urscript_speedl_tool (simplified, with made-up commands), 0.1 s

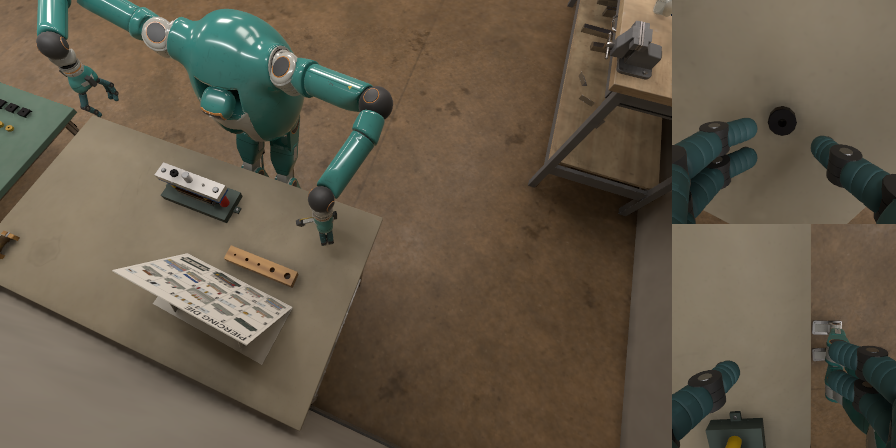R -824 915 862, 0 100 0, 37 0 93, 62, tips 0 -40 145, 12 39 147, -12 39 147. L -62 1067 438, -1 100 0, -19 0 98, 38, tips 0 28 145, 12 -27 147, -12 -27 146. Base. Camera 1983, -2 92 40, 100 2 0

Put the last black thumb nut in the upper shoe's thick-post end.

right: speedl(in_tool([0.000, 0.000, 0.000, 0.00, 0.00, 0.00]), a=5)
right: rq_move(128)
right: set_thumb([0.000, 0.000, 0.000])
right: set_index([0.000, 0.000, 0.000])
right: set_middle([0.000, 0.000, 0.000])
left: speedl(in_tool([-0.004, -0.002, 0.113, 0.00, 0.00, 0.00]), a=5)
left: rq_move(179)
left: set_thumb([0.000, 0.000, 0.000])
left: set_index([0.000, 0.000, 0.000])
left: set_middle([0.000, 0.000, 0.000])
set_base([0.000, 0.000, 0.00])
